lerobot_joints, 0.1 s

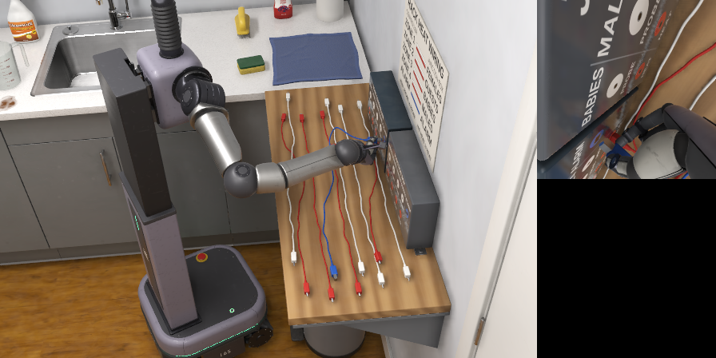R joints 147 107 29 100 112 45 -57, 500 -365 106, 79 62 1, 8 -9 -99, 4, tips 13 29 104, 14 52 106, 6 38 52, -9 36 47. Torso joints 846. Base. Camera -377 -1566 1328, 30 67 -68, 89 -45 -5
{"j1.pos": 147.1, "j2.pos": 107.1, "j3.pos": 29.4, "j4.pos": 99.6, "j5.pos": 112.4, "j6.pos": 44.9, "j7.pos": -57.1, "grip.pos": 4, "thumb_x.pos": 13.1, "thumb_y.pos": 28.8, "thumb_z.pos": 104.4, "index_x.pos": 14.4, "index_y.pos": 52.0, "index_z.pos": 105.5, "middle_x.pos": 5.9, "middle_y.pos": 37.9, "middle_z.pos": 52.2, "ring_x.pos": -8.6, "ring_y.pos": 35.9, "ring_z.pos": 47.3, "t1.pos": 845.8, "forward.pos": 0.0, "left.pos": 0.0, "turn_left.pos": 0.0}

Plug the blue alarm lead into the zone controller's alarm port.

{"j1.pos": 146.3, "j2.pos": 108.0, "j3.pos": 30.6, "j4.pos": 100.4, "j5.pos": 111.6, "j6.pos": 45.4, "j7.pos": -56.8, "grip.pos": 0, "thumb_x.pos": 15.8, "thumb_y.pos": 35.0, "thumb_z.pos": 102.3, "index_x.pos": 13.8, "index_y.pos": 43.9, "index_z.pos": 102.6, "middle_x.pos": 5.8, "middle_y.pos": 38.0, "middle_z.pos": 52.5, "ring_x.pos": -8.6, "ring_y.pos": 35.4, "ring_z.pos": 47.7, "t1.pos": 845.8, "forward.pos": -0.1, "left.pos": 0.0, "turn_left.pos": 0.0}
